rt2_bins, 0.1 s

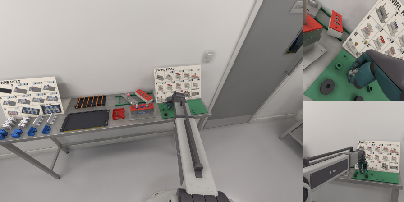R 720 -140 37, 0 0 -100, 100 -5 0, 13, tips 15 33 121, 21 59 122, 4 61 123, -13 54 120, -28 56 107. Base. Head -12 43. Camera 35 153 786, 72 -15 -68, -21 -98 0

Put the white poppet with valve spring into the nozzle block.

0 128 128 135 128 128 128 255 128 128 128 128 128 128 128 128 128 128 128 128 128 128 128 128 128 128 128 128
